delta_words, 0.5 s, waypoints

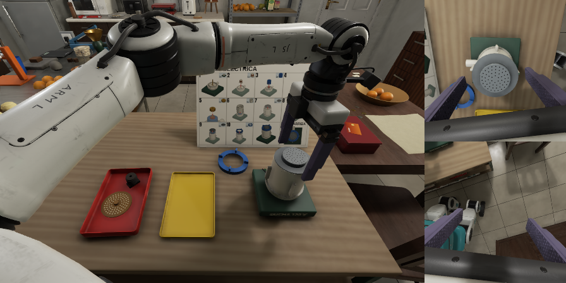R 391 106 -24, 0 100 0, 89 0 -45, 128. L 204 344 344, 0 100 0, 16 0 -99, 118. Base. Head 27 41. Camera 509, 0 66 76, 100 0 0

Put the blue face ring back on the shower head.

L left 23 up 26 away 22 ccw 14 B500500500
